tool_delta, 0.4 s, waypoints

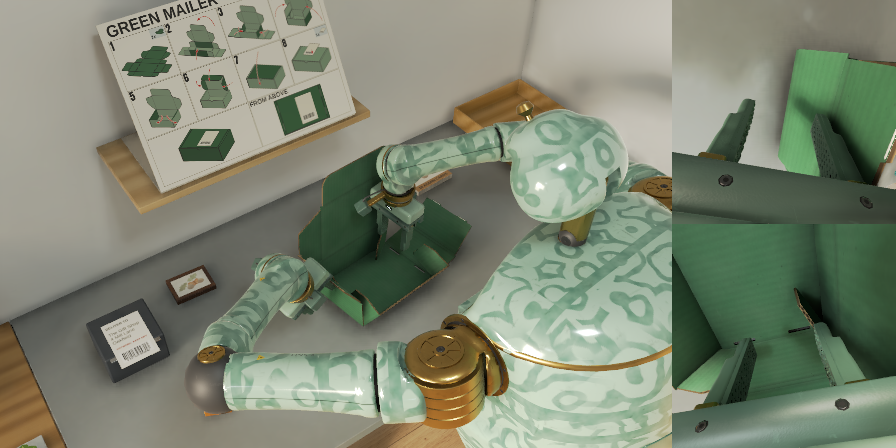R 104 1140 1115, -2 100 4, -69 -4 72, 55. L -56 1142 951, 27 84 48, 66 -52 54, 53. Base. Camera 1982, -1 70 71, 100 2 0

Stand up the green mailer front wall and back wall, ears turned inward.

R506494514505503497499 L506525526526513506502 B500500499
